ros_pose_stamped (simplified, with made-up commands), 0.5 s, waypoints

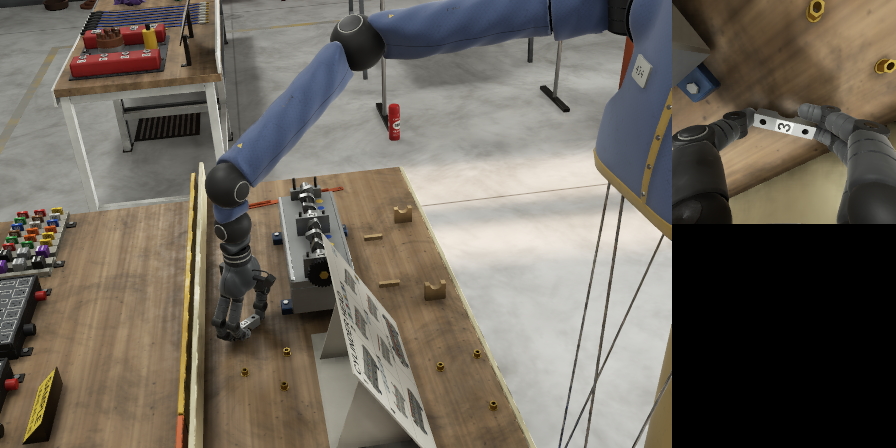R 904 -237 23, 0 -1 -100, 63 78 0, 62, tips 0 -47 176, 15 27 168, -15 48 171. Base. Camera 873 1090 1081, -12 -84 -52, -98 17 -5
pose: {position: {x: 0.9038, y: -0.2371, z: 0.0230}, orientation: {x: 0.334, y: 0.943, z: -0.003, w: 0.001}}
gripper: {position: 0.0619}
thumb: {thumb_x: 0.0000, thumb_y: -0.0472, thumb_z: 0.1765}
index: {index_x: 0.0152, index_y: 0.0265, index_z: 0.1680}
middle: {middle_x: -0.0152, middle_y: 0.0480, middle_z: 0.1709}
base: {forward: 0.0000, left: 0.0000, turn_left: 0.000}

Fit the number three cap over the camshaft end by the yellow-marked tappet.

pose: {position: {x: 0.9028, y: -0.2388, z: 0.0584}, orientation: {x: 0.300, y: 0.954, z: -0.006, w: -0.002}}
gripper: {position: 0.0491}
thumb: {thumb_x: 0.0000, thumb_y: -0.0307, thumb_z: 0.1738}
index: {index_x: 0.0152, index_y: 0.0296, index_z: 0.1690}
middle: {middle_x: -0.0152, middle_y: 0.0269, middle_z: 0.1666}
